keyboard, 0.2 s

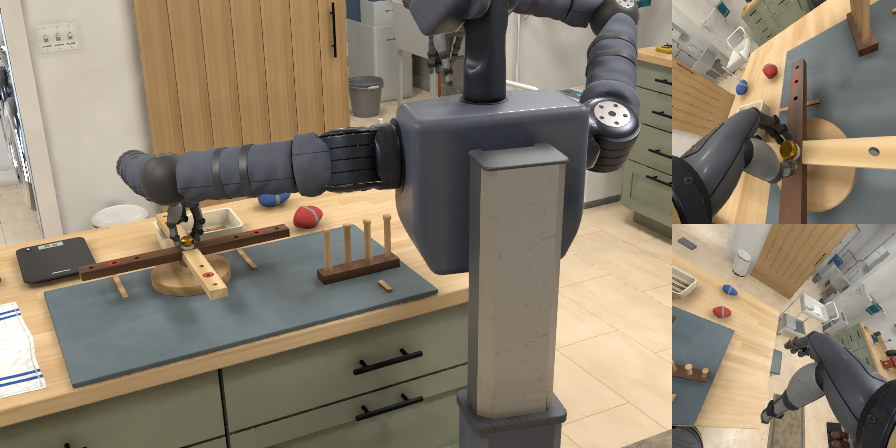R 203 418 1817, 0 100 0, -16 0 99, 96, tips 15 -12 123, 21 106 124, 4 106 125, -13 107 122, -28 104 102. L -373 757 1785, 0 100 -1, -62 -1 -78, 33, tips 15 -23 125, 24 -71 126, 7 -71 126, -10 -40 66, -21 -39 59. Base. Camera 1771, -2 38 92, 100 5 0

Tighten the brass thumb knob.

L> r1 q17
